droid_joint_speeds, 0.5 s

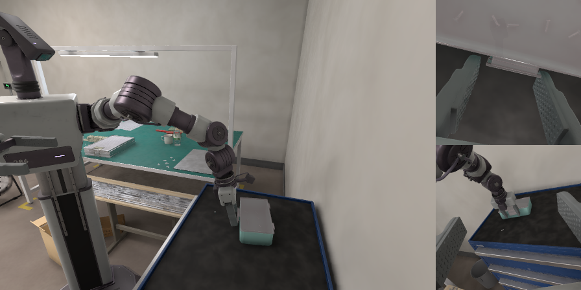R joints 60 29 -29 140 -58 -19 -70, 432 68 329, 32 94 -7, 94 -33 -12, 104. L joints 111 10 123 87 44 13 45, 515 550 32, 14 20 -97, 83 -56 0, 59. Torso joints 781. Camera 996 208 522, -81 46 -36, 48 88 2

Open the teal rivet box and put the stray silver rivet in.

[0.00, 0.00, 0.00, 0.00, 0.00, 0.00, 0.00, 0.00, -0.03, 0.04, 0.01, -0.07, 0.00, 0.02, 0.02, 0.43, 0.000]
